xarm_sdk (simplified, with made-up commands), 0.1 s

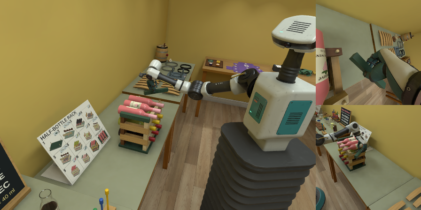R 420 -675 266, -28 7 -96, 33 -93 -17, 18, tips 15 30 125, 21 64 126, 3 62 125, -12 60 122, -27 59 109. Base. Camera 612 674 902, -15 -86 -48, -99 13 7
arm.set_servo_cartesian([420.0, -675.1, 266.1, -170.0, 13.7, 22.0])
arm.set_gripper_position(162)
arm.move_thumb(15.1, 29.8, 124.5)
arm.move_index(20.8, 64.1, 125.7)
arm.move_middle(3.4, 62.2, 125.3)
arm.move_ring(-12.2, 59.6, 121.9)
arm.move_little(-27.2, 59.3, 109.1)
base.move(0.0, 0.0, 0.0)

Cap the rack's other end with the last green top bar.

arm.set_servo_cartesian([435.1, -660.1, 277.5, -171.3, 13.0, 13.1])
arm.set_gripper_position(30)
arm.move_thumb(14.9, 56.9, 114.5)
arm.move_index(20.2, 47.2, 119.8)
arm.move_middle(4.3, 54.5, 122.3)
arm.move_ring(-12.2, 55.2, 120.1)
arm.move_little(-27.2, 59.2, 109.1)
